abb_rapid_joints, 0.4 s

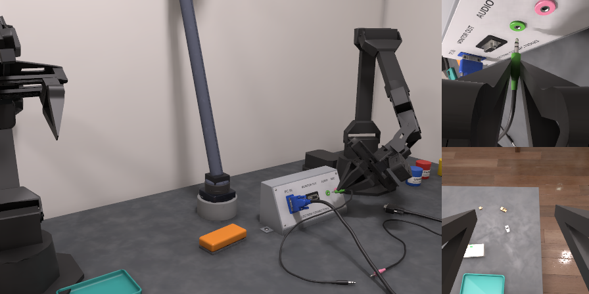R joints -8 -60 127 10 63 167, 264 -466 321, 78 5 -62, 8 -100 2, 66. L joints 29 -4 139 56 63 -38, 205 219 83, -38 -64 -67, 35 58 -74, 7. Camera 818 -562 452, -79 55 -27, 57 82 1
T_ROB_R: MoveAbsJ [-8.0,-60.2,126.9,10.3,62.7,166.6], vmax, fine, tool0;
T_ROB_R: g_MoveTo 66.0;
T_ROB_L: MoveAbsJ [28.7,-3.8,138.6,56.0,62.8,-37.7], vmax, fine, tool0;
T_ROB_L: g_MoveTo 6.9;

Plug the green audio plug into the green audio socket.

T_ROB_L: MoveAbsJ [29.3,-4.5,140.5,57.8,61.4,-38.9], vmax, fine, tool0;
T_ROB_L: g_MoveTo 2.8;
